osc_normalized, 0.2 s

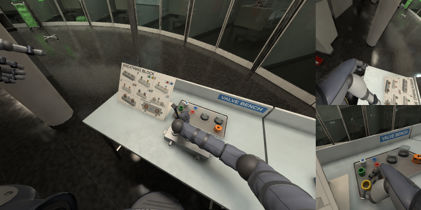R 640 -67 36, 61 36 -71, 52 -86 0, 15, tips 15 24 124, 15 65 125, 6 44 72, -9 40 63, -21 39 57. L 394 410 508, 71 -27 -65, 6 -90 43, 96, tips 15 12 123, 21 -106 124, 4 -106 125, -13 -107 122, -28 -104 102. Base. Camera 130 10 661, 68 8 -73, 12 -99 0

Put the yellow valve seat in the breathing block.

[-0.107, -0.084, 0.132, 0.000, 0.001, 0.066, 0.99, 0.000, 0.000, 0.000, 0.000, -0.007, -0.002, 0.000, 0.001, -0.008, 0.000, 0.000, -0.008, -0.001, 0.001, -0.007, 0.000, 0.000, 0.000, 0.000, 0.000, 0.000, -1.00, 0.000, 0.000, 0.000, 0.000, 0.000, 0.000, 0.000, 0.000, 0.000, 0.000, 0.000, 0.000, 0.000, 0.000, 0.000, 0.000, 0.000, 0.000]
